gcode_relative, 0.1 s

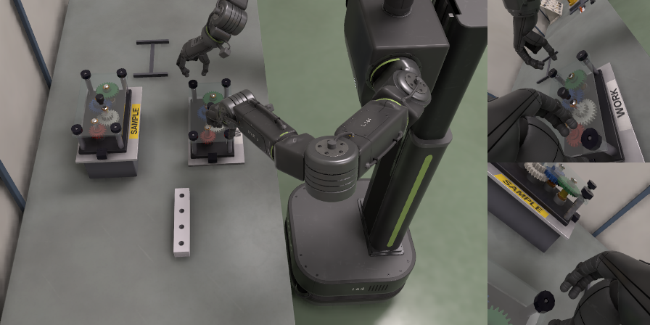R 528 -97 125, 0 0 -100, 99 -10 0, 32, tips 12 17 105, 20 61 106, 5 62 105, -8 34 54, -18 33 48. L 450 112 125, 0 0 -100, -42 91 0, 32, tips 12 -17 105, 20 -62 105, 5 -62 105, -8 -34 55, -18 -32 50. Base. Camera 457 1000 1173, -3 -60 -80, -100 5 0

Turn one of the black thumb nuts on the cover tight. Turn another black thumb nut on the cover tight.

T1 G91 G1 X-8.3 Y-12.0 Z5.7 A0.0 B-0.1 C2.5 S32.4
T1 M100 (little) 0.9 0.0 1.0
T2 G91 G1 X4.8 Y10.7 Z5.7 A0.0 B0.0 C3.9 S32.1
